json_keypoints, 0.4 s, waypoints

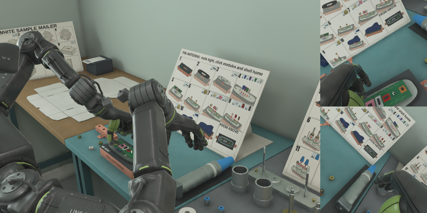R 410 -274 152, 0 1 -100, 98 18 1, 96, tips 15 -12 123, 21 106 124, 4 106 125, -13 107 122, -28 104 102. L 412 -3 70, -2 -14 -99, -100 -4 3, 28, tips 16 -17 107, 16 -77 107, 6 -44 74, -10 -40 66, -21 -39 59. Base. Camera -93 -928 641, 53 75 -40, 80 -59 -6
{"right": {"points": [409.2, -275.4, 272.4, 352.6, -284.8, 152.0, 466.8, -264.1, 152.7], "thumb": [15.0, -12.1, 123.1], "index": [21.1, 105.7, 124.2], "middle": [3.9, 106.3, 125.3], "ring": [-12.5, 106.7, 121.6], "little": [-28.2, 104.4, 102.2]}, "left": {"points": [414.7, 13.7, 188.4, 388.0, -3.6, 70.2, 436.1, -1.7, 68.9], "thumb": [15.6, -17.0, 106.8], "index": [16.3, -76.7, 107.2], "middle": [6.0, -43.6, 74.1], "ring": [-10.1, -40.4, 65.8], "little": [-21.2, -39.2, 59.2]}, "base": [0.0, 0.0, 0.000]}

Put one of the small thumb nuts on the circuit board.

{"right": {"points": [409.1, -275.5, 272.4, 352.5, -284.8, 152.1, 466.6, -264.2, 152.7], "thumb": [14.9, -12.0, 123.1]}, "left": {"points": [403.5, 94.1, 178.7, 389.6, 76.0, 59.3, 423.5, 95.2, 58.8], "thumb": [16.5, -21.8, 106.8], "index": [17.4, -69.3, 108.0], "middle": [6.0, -43.8, 73.6], "ring": [-10.1, -40.5, 65.8], "little": [-20.9, -39.1, 59.2]}, "base": [0.1, 0.0, 0.000]}
